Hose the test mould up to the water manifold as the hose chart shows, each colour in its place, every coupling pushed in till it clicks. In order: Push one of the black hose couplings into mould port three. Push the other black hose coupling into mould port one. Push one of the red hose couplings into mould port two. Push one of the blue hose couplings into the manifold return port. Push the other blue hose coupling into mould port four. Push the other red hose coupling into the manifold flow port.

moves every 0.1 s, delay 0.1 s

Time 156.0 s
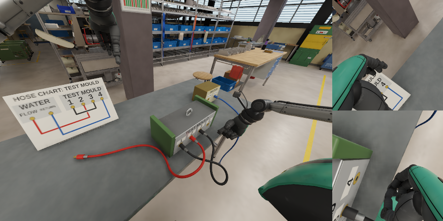C538 R571608342425564482552574542000t517540605i519551607m506544568r490542560l478540555e625528265 L458528361500600500535500406096t515512623i521394624m504394625r487393622l472396602e427520273

hold
hold
hold
hold
hold
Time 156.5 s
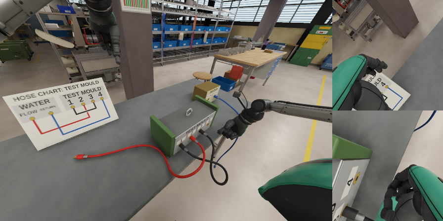C538 R571608342425564482552574542000t517540605i519551607m506544568r490542560l478540555e625528265 L458528361500600500535500406096t515512623i521394624m504394625r487393622l472396602e427520273

hold
hold
hold
hold
hold
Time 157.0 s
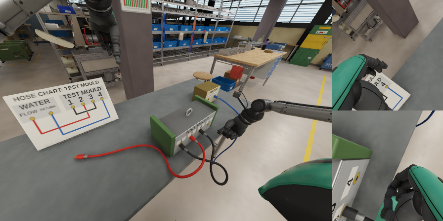C538 R571608342425564482552574542000t517540605i519551607m506544568r490542560l478540555e625528265 L458528361500600500535500406096t515512623i521394624m504394625r487393622l472396602e427520273

hold
hold
hold
hold
hold
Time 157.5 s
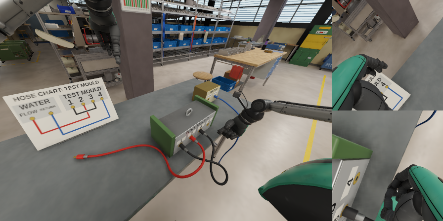C538 R571608342425564482552574542000t517540605i519551607m506544568r490542560l478540555e625528265 L458528361500600500535500406096t515512623i521394624m504394625r487393622l472396602e427520273

hold
hold
hold
hold
R506498498501497498500t500499500i500501500m500500501r500499501
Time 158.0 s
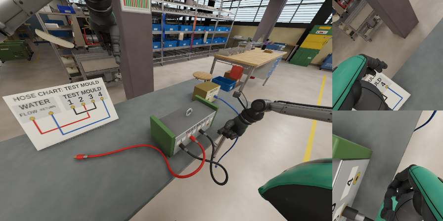C538 R571608342425564482552574542000t517540605i519551607m506544568r490542560l478540555e625528265 L458528361500600500535500406096t515512623i521394624m504394625r487393622l472396602e427520273

R512496496503494495500t500493501i499509501m500500502r500499503l500500502
R522492493505490490500t500488500i498517501m500501504r500498503l500500503
R529489490507486486500t500485500i498517500r500498503
R530490490508482484500t500489501m500499504r500500502l500500502
R527493491509481484500t500495501m500499503r500500502
